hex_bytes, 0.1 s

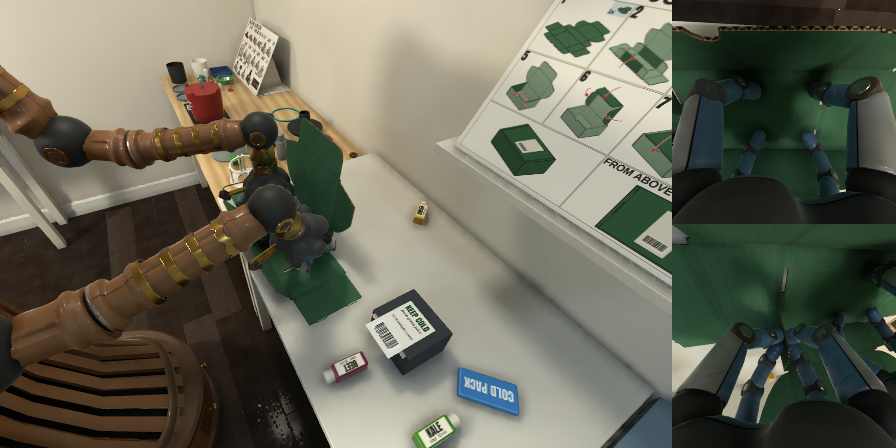R -39 599 529, 19 86 46, 11 -49 87, 7, tips 0 -14 177, 13 1 176, 1 13 176, -15 0 176. L -156 630 649, 1 100 0, -97 1 22, 95, tips 0 57 178, 56 0 178, 0 -57 179, -56 0 178. Base. Camera 651, 2 70 72, 100 -3 0

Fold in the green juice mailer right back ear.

7FB800806800800800FFF8008008008008008008008008008008008007C38177518238258084F38008697F486B7FC7E78027A37F379B7FF7F3800800800
